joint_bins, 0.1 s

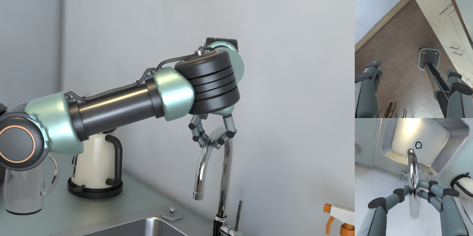R joints -3 111 87 -70 72 110, 486 -587 1249, 27 -2 -96, 37 93 8, 16, tips 0 -16 144, 12 18 146, -12 17 145. L joints 16 132 135 -48 75 -57, 314 325 1282, 0 0 -100, 0 -100 0, 126, tips 0 75 145, 12 -74 147, -12 -74 147. Torso joints 818. Camera -873 -475 1692, 96 -2 -28, 0 -100 8

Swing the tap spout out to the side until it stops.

128 126 121 132 131 109 3 128 127 129 128 129 128 128 128 128 128 128 128 128 128 128 255 128 128 128 128 128 128 128 128 128 128
